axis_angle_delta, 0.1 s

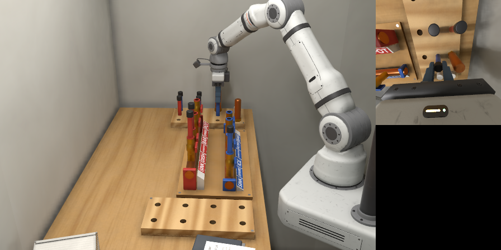R 629 -195 102, 1 0 -100, 54 -84 1, 19. Base. Camera -246 1136 749, 55 -71 -43, -80 -61 -2

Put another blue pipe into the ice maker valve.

position: -0.1 0.0 0.8; gripper: 0.0
base: 0.0 0.0 0.0
